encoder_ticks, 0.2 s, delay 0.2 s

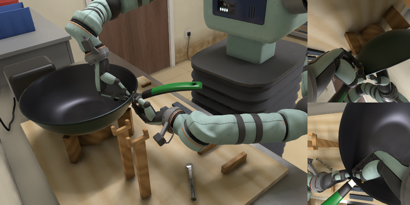R joints 70 40 -56 81 123 -92 128, 507 -33 1018, -42 78 -46, 44 -27 -86, 0, tips 12 35 104, 18 40 105, 3 38 104. L joints 34 23 -31 83 133 -61 133, 495 -24 1006, 23 -82 53, 19 57 80, 0, tips 15 -29 90, 16 -46 91, 6 -37 60. Torso joints 301. Base. Camera 831 484 1397, -52 -65 -56, -75 66 -7
2847,2507,1409,2967,3449,1003,3506,0,12,35,104,18,40,105,3,38,104,2436,2315,1690,2988,3558,1358,3563,0,15,-29,90,16,-46,91,6,-37,60,301,0,0,2048

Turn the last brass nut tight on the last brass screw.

2846,2504,1408,2966,3445,1005,3507,0,13,40,103,18,37,104,3,38,104,2421,2320,1690,3032,3458,1421,3512,0,15,-34,88,17,-42,89,6,-37,59,301,0,0,2048
